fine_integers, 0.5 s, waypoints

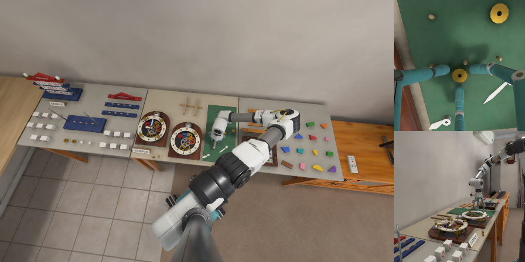R 257 -405 29, 0 0 -100, -99 -14 0, 38, tips 0 -25 199, 22 13 200, -22 13 200. Base. Head -39 67. Camera 18 -49 1228, 30 -24 -92, -62 -78 0
25663,-40504,2877,-23697,20611,8,3762,0,-2505,19933,2210,1280,19953,-2155,1274,19957,0,0,0,-6742,11699

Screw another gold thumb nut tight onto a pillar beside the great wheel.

25595,-40539,2059,-23708,20615,-37,2892,0,-2005,19933,1810,981,19953,-1780,962,19953,61,46,2,-6738,11697
